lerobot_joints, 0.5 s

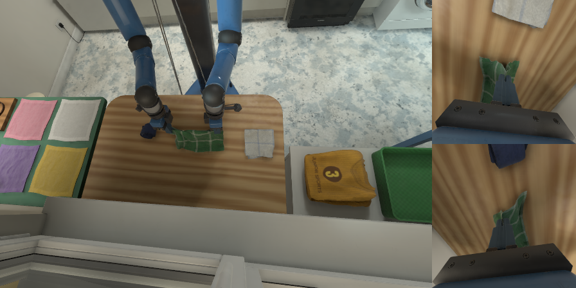R joints -21 9 98 -1 -97 -65, 497 -57 245, 17 5 -99, -98 8 -16, 2. L joints -7 5 104 1 -98 -77, 493 163 245, 16 -4 -99, 98 11 16, 2. Torso joints 718. Base. Camera 812 276 1028, -31 -14 -94, -8 99 -12
{"right_j1.pos": -21.4, "right_j2.pos": 9.1, "right_j3.pos": 98.0, "right_j4.pos": -1.0, "right_j5.pos": -97.2, "right_j6.pos": -64.6, "right_grip.pos": 2, "left_j1.pos": -6.6, "left_j2.pos": 4.5, "left_j3.pos": 103.6, "left_j4.pos": 1.2, "left_j5.pos": -98.4, "left_j6.pos": -77.0, "left_grip.pos": 2, "t1.pos": 718.0, "forward.pos": 0.0, "left.pos": 0.0, "turn_left.pos": 0.0}

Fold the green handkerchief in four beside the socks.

{"right_j1.pos": -20.3, "right_j2.pos": 10.6, "right_j3.pos": 102.4, "right_j4.pos": -1.2, "right_j5.pos": -98.9, "right_j6.pos": -69.4, "right_grip.pos": 2, "left_j1.pos": -5.1, "left_j2.pos": 6.7, "left_j3.pos": 107.5, "left_j4.pos": 2.5, "left_j5.pos": -100.4, "left_j6.pos": -82.9, "left_grip.pos": 2, "t1.pos": 718.0, "forward.pos": 0.1, "left.pos": 0.2, "turn_left.pos": 0.0}
